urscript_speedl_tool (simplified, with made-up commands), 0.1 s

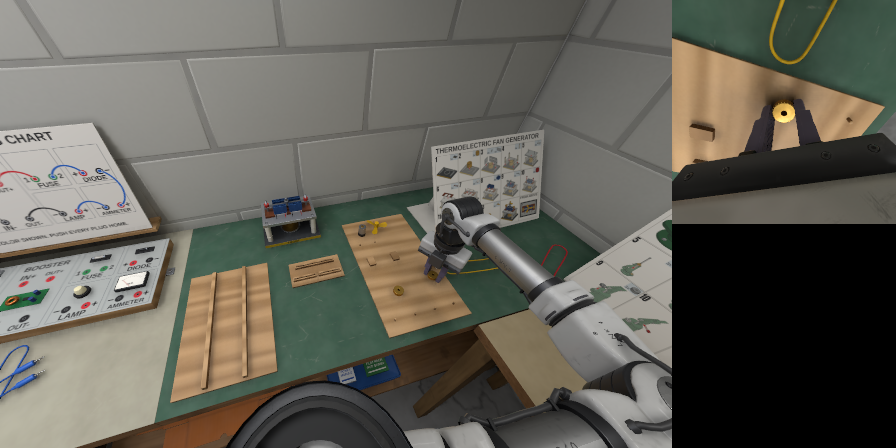R 272 575 402, 0 100 0, 72 0 -69, 26. Base. Camera 591, 0 69 72, 100 0 0

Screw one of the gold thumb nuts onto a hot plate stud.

speedl(in_tool([0.000, 0.000, -0.039, 0.00, 0.00, 0.00]), a=5)
rq_move(217)
set_base([0.000, 0.000, 0.00])
